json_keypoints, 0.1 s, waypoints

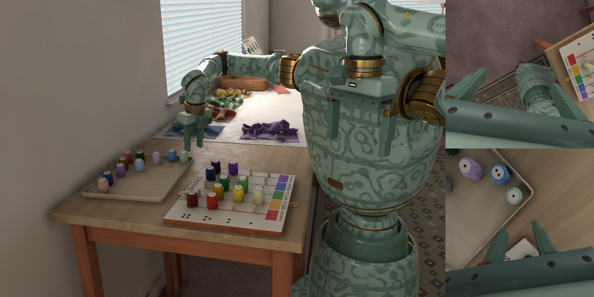R 432 -370 84, 3 -14 -99, -97 -24 0, 42. L 405 271 276, 0 0 -100, 0 -100 0, 110. Base. Camera 968 746 524, -47 -81 -35, -86 51 -3
{"right": {"points": [428.4, -353.2, 202.6, 462.1, -362.9, 83.8, 402.1, -377.9, 84.0]}, "left": {"points": [405.7, 270.8, 396.2, 405.6, 205.8, 276.2, 405.3, 335.8, 276.3]}, "base": [0.0, 0.0, 0.000]}

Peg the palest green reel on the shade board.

{"right": {"points": [438.8, -406.1, 191.2, 473.7, -415.9, 72.7, 413.7, -430.8, 72.4]}, "left": {"points": [406.1, 271.2, 396.2, 406.0, 206.4, 276.1, 405.7, 336.4, 276.3]}}
